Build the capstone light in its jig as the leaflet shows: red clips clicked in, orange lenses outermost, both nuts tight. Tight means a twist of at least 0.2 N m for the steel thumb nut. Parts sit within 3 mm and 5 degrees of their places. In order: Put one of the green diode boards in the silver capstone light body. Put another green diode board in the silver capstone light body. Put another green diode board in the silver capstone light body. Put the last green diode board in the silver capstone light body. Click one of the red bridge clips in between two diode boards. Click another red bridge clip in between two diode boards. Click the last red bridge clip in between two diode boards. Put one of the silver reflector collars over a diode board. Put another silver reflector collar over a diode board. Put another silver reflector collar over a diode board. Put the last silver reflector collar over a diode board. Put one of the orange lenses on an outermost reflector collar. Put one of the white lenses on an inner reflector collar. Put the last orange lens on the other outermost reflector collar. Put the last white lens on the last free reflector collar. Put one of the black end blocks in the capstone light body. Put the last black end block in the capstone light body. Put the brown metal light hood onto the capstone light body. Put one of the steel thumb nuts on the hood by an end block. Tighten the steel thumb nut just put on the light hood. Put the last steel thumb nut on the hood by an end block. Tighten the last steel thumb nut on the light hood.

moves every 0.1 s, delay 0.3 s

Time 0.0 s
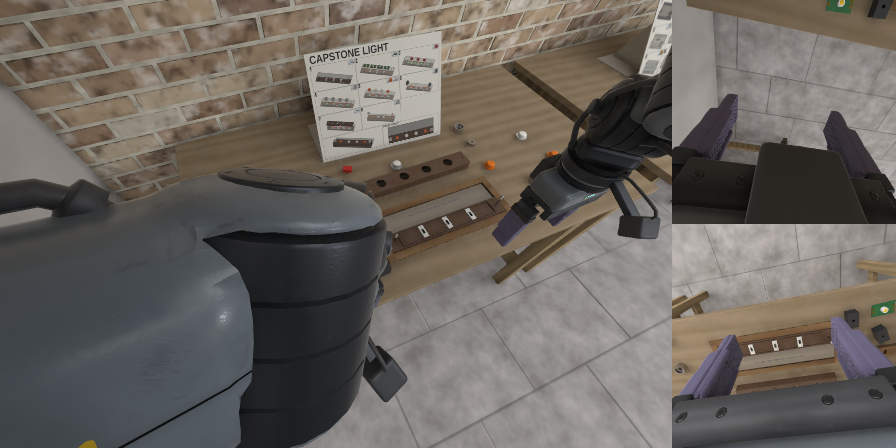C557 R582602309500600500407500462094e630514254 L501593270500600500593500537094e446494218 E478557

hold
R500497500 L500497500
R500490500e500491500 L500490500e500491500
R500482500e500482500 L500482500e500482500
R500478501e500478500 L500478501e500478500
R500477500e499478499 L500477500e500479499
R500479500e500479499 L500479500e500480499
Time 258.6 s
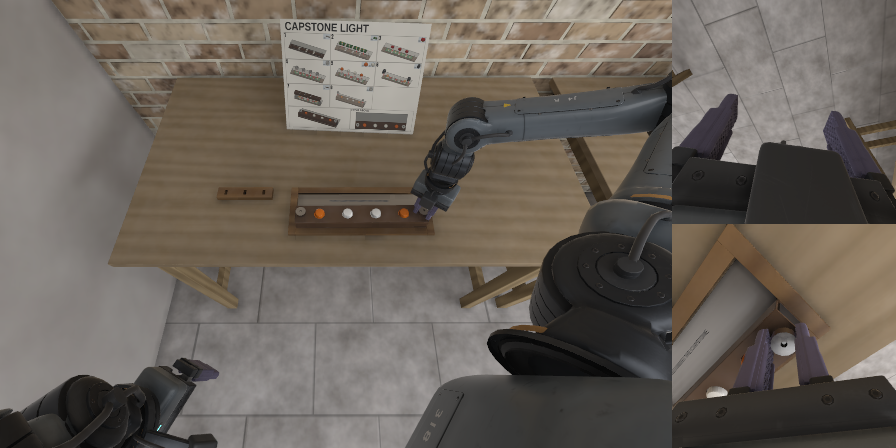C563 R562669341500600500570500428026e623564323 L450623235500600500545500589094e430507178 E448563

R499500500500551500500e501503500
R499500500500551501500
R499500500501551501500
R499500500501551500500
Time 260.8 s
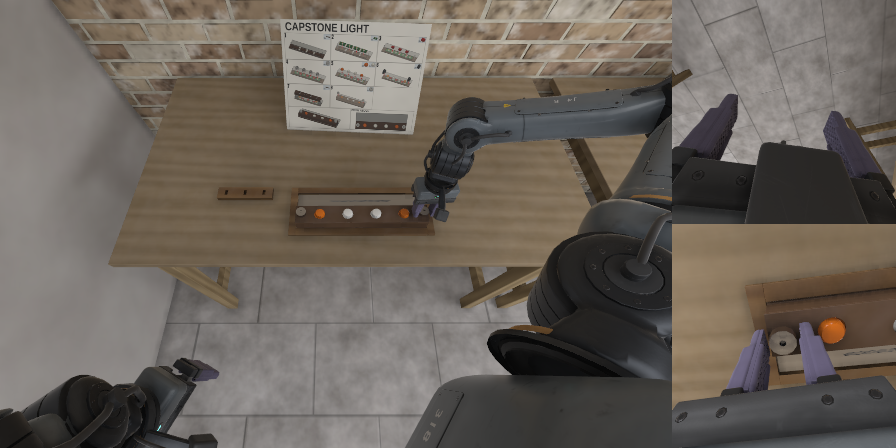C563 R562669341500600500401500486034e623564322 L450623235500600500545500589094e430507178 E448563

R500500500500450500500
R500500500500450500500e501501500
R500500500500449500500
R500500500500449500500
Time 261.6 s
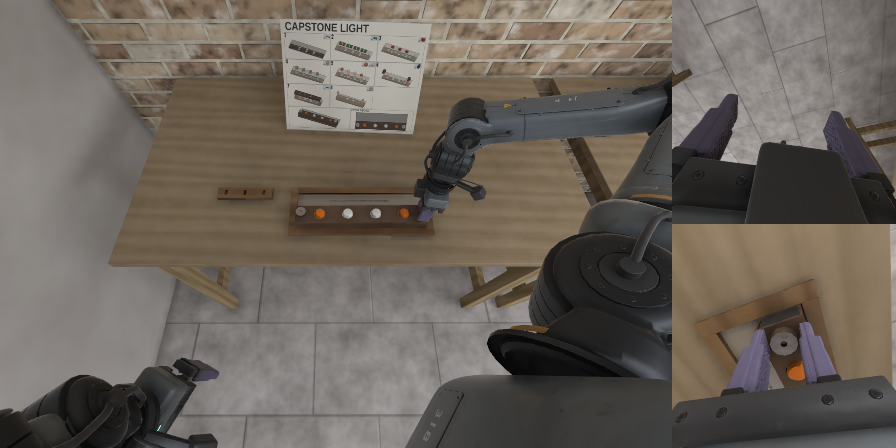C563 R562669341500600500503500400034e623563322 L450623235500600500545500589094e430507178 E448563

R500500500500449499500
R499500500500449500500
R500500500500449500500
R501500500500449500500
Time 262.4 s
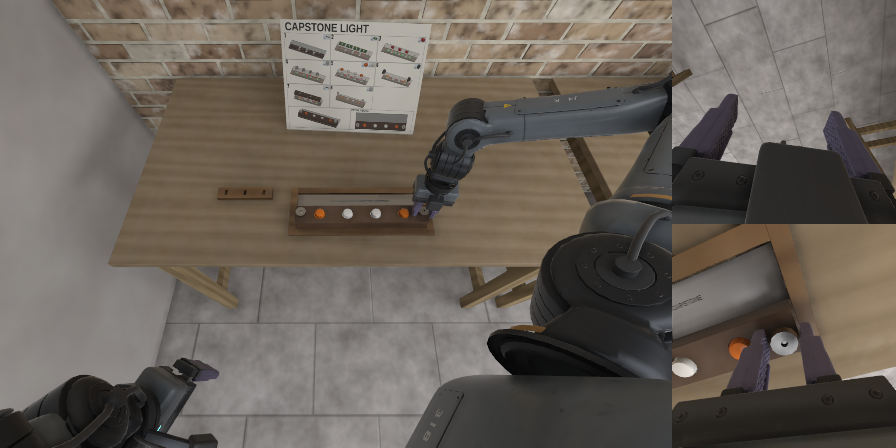C563 R562669341500600500600500504034e623563323 L450623235500600500545500589094e430507178 E448563

R501500500500449500500
R500500500500449500500
R500500500500449500500
R500500500500449500500
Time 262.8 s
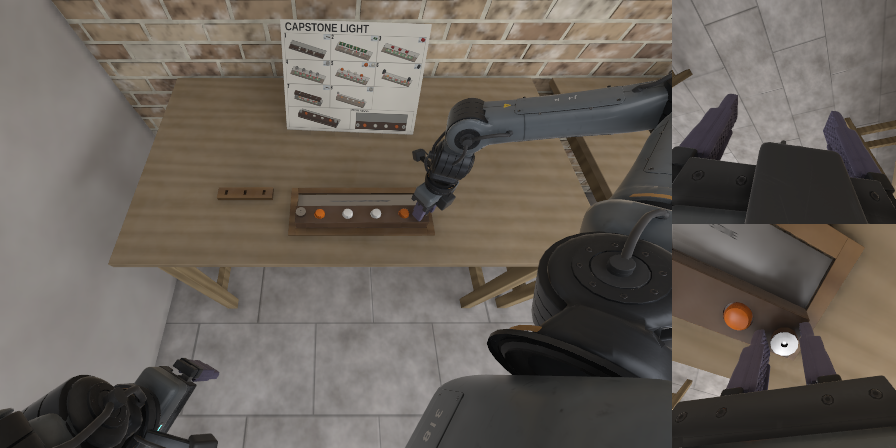C563 R562669341500600500568500573034e623563323 L450623235500600500545500589094e430507178 E448563

R500500500500450500500
R500500500500450500500
R500500500500449500500e500503500
R499500501500449500500
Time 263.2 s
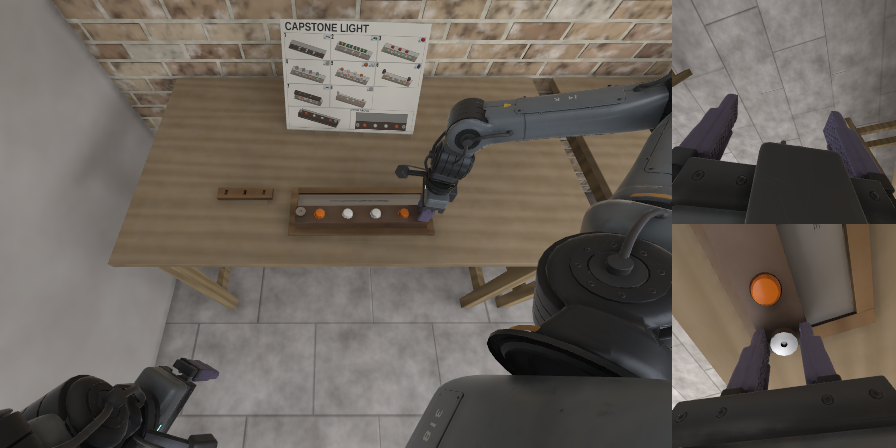C563 R562669341500600500496500600034e623562323 L450623235500600500545500589094e430507178 E448563

R499500500500452500500
R501500500500471499500
R500500500500491500500
R500500500
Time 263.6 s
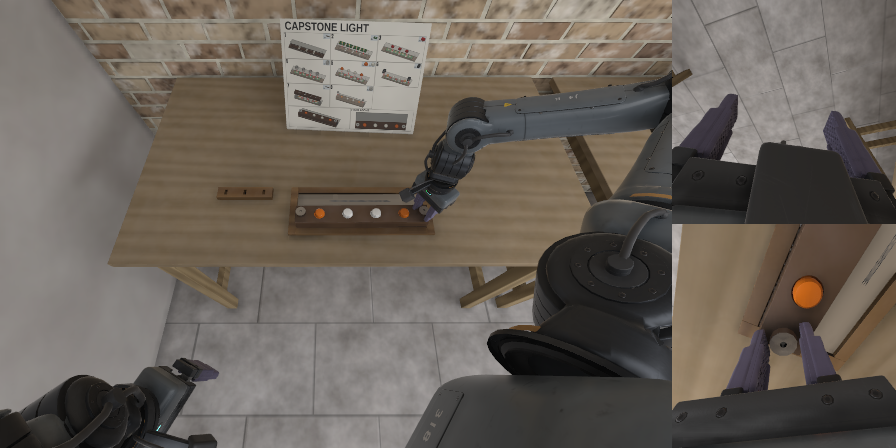C563 R562668341500600500427500569034e623562323 L450623235500600500545500589094e431506177 E448563

R501500500500500500500
R500500500
R500500500500500500466
R500500500500502500500
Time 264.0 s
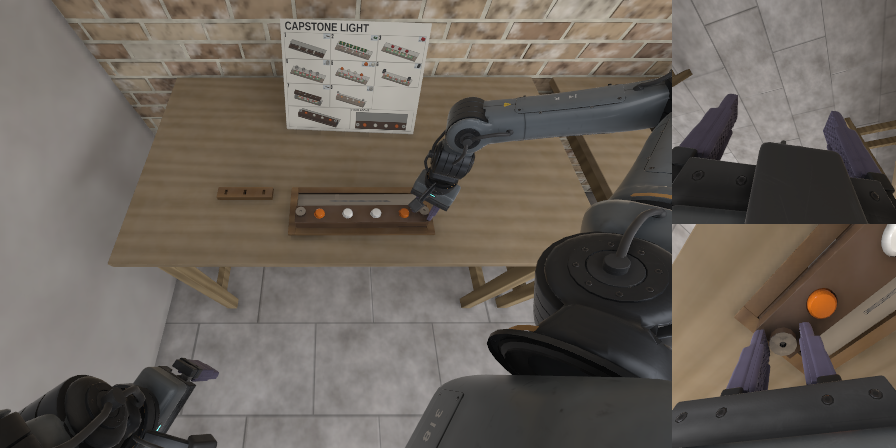C563 R562668341500600500417500555034e623562323 L450623235500600500545500589094e430506177 E448563

R500500500500505500500
R500500500500510500500
R499500500500517500500
R499500500500532500500
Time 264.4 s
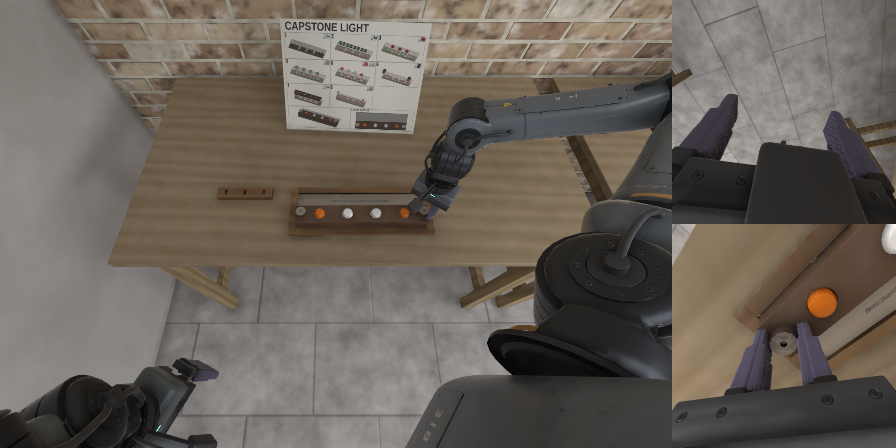C563 R562668341500600500419500558025e623562323 L450623235500600500545500589094e430506177 E448563

R499500500500545500500
R499500500500550500500
R499500500500550500500
R499500500500551500500e503503499
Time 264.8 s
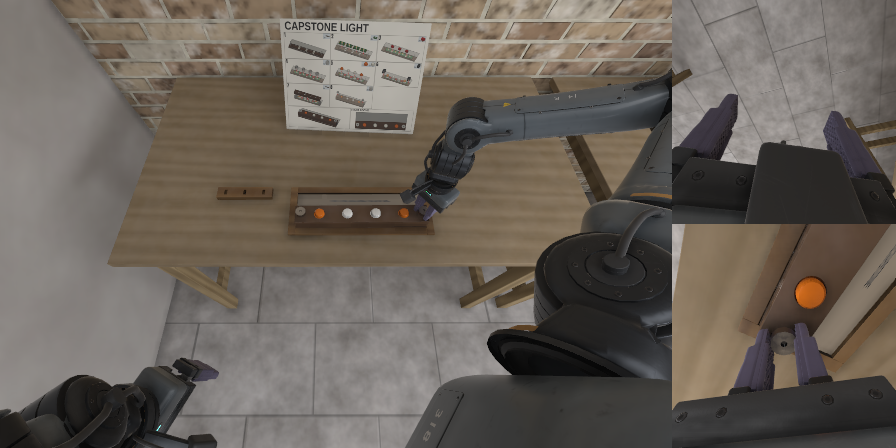C563 R562668341500600500454500589025e622562323 L450623235500600500545500589094e430506177 E448563

R499500500500551501500
R499500500501551501500
R499500500500551500500
R500500500500551500500
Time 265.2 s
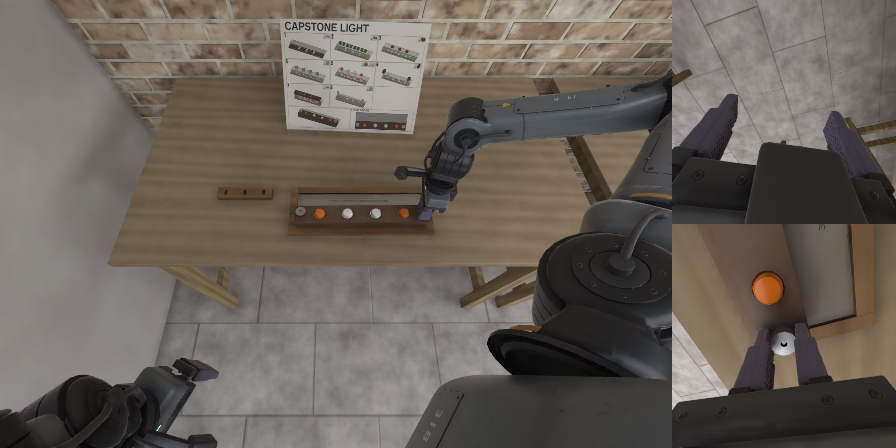C563 R562669341500600500530500596025e623563323 L450623235500600500545500589094e430506178 E448563

R500500500500551500500
R500500500500551500500
R500500500500548500500
R500500500500536500500e501504500
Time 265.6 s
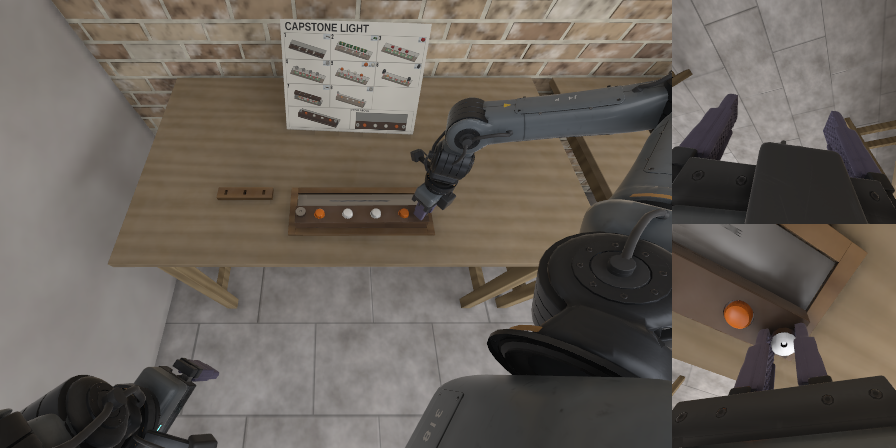C563 R562669341500600500589500546024e623563323 L450623235500600500545500589094e430507178 E448563

R499500500500524500500
R499500500500518500500
R499500500500517500500
R499500500500517500500
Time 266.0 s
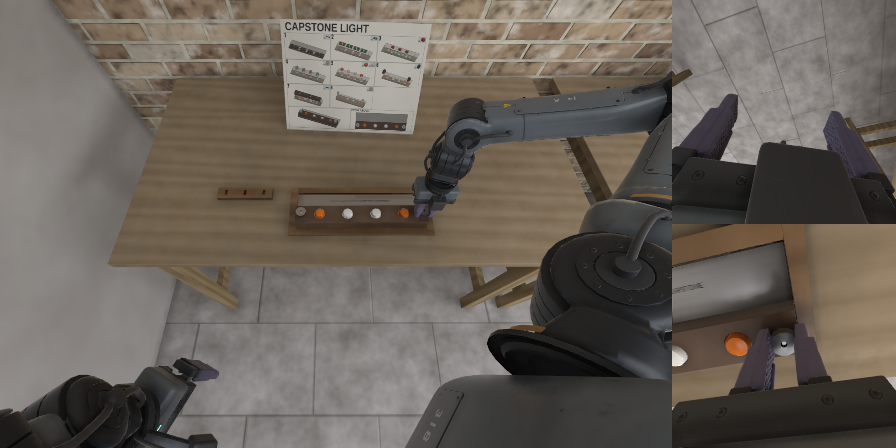C563 R562669341500600500600500491024e623564323 L450623235500600500545500589094e430507178 E448563

R499500500500519500500
R499500500500531500500
R499500500500544500500
R499500500500550500500
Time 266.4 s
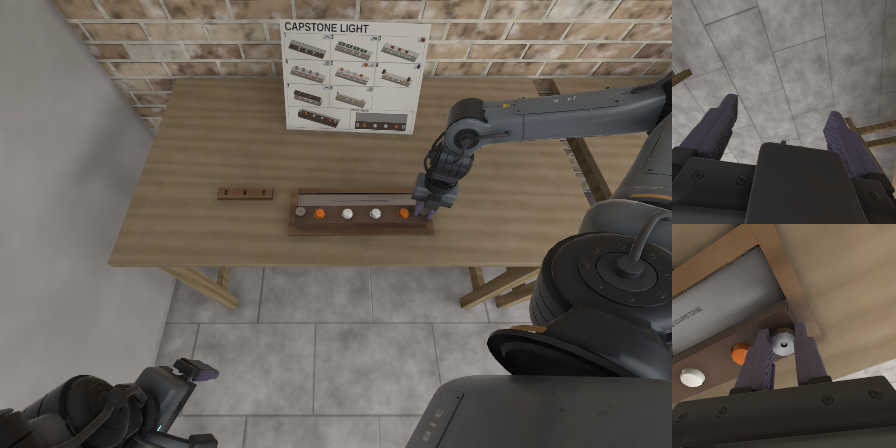C563 R562669341500600500593500464024e623564323 L450623235500600500545500589094e430507178 E448563

R499500500501551500500
R499500500501551500500
R499500500500551501500e502504499
R499500500500551501500
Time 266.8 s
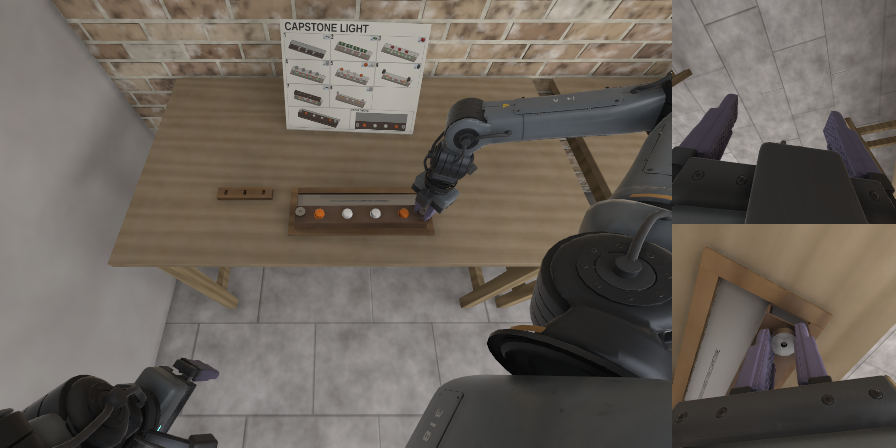C563 R562669341500600500546500411024e623563323 L450623235500600500545500589094e430507178 E448563

R499500500501551501500
R499500500501551500500
R499500500500549500500
R499500501500537500500
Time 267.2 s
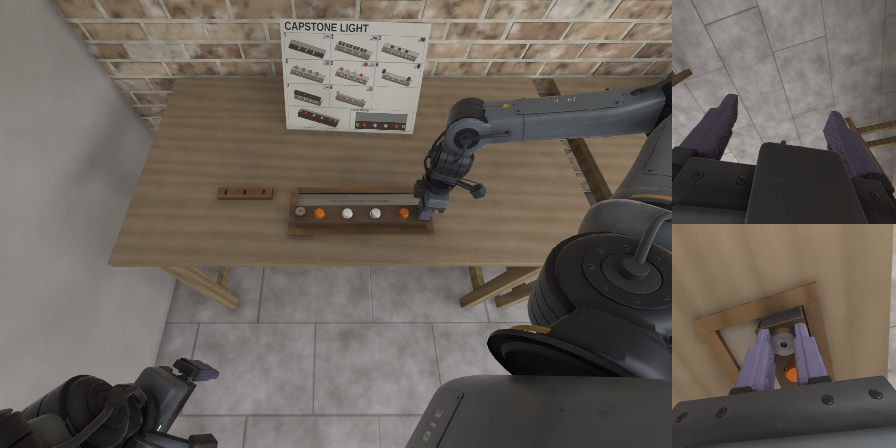C563 R562669341500600500470500405024e623564322 L450623235500600500545500589094e430507178 E448563

R499500501500523500500
R499500501500518500500
R499500501500517500500
R499500501501516500500
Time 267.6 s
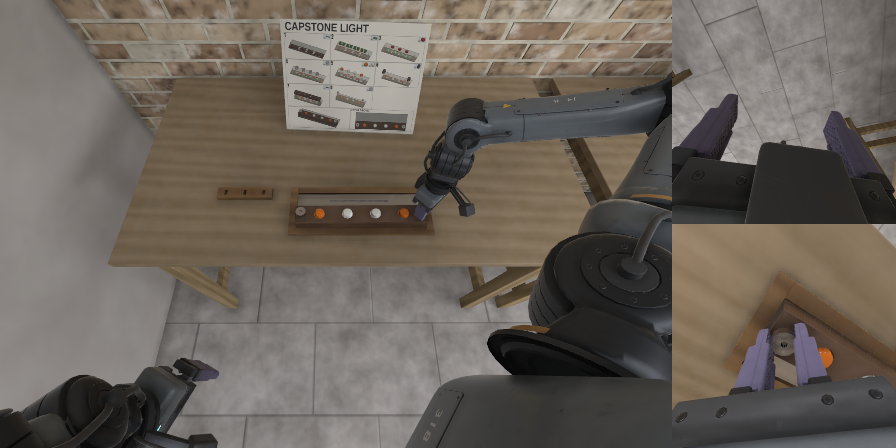C563 R562669341500600500423500436024e623564323 L450623235500600500545500589094e430507178 E448563

R499500501501519500500
R499500501500532500500
R499500501500541500500e501502500
R499500501500528500500
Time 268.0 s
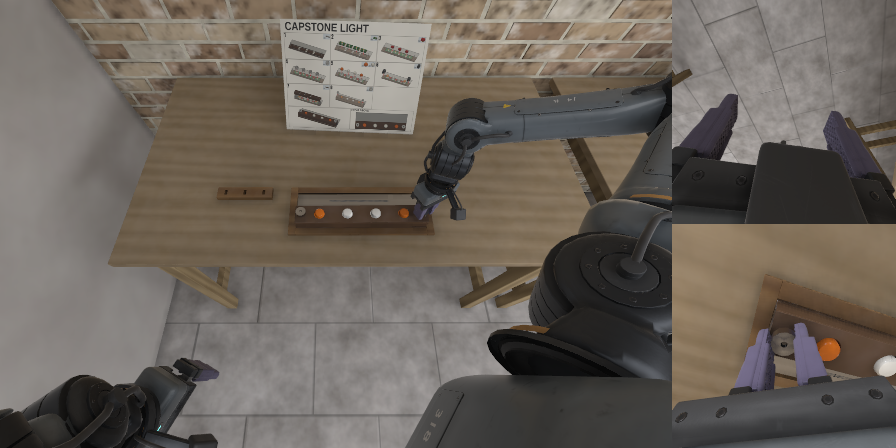C563 R562669341500600500409500460024e623564323 L450623235500600500545500589094e430507178 E448563

hold
hold
hold
R500500501500500500510
